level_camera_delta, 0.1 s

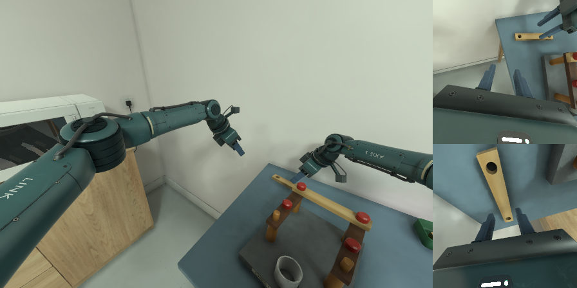R 334 412 503, -28 91 32, -76 -1 -65, 45. L 84 296 531, 52 82 24, 42 0 -91, 40. Base. Camera 474, 0 45 89, 100 0 0

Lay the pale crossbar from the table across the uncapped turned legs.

R500502500501500500500 L500500500 B500500500
